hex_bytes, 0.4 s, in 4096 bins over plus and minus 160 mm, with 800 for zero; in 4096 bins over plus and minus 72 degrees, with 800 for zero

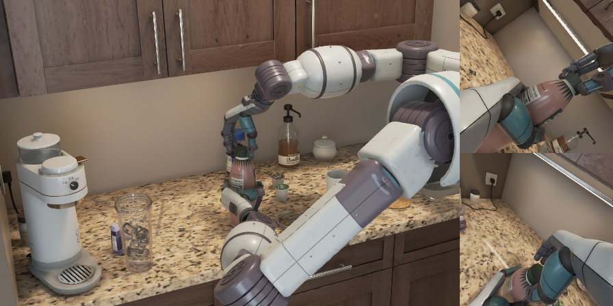R 6 626 1657, -1 100 -1, -65 0 76, 62, tips 21 17 153, 30 99 155, 6 99 155. L 26 751 1683, 42 -2 91, 91 0 -42, 40, tips 22 -30 151, 30 -95 152, 7 -87 152. Camera 867, -2 36 93, 100 4 0

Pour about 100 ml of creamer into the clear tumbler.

7DE8018008037F3BC48AB8018487FC8007BD8008007C07FF8008007FF800800800C9B800800800800800800800800800
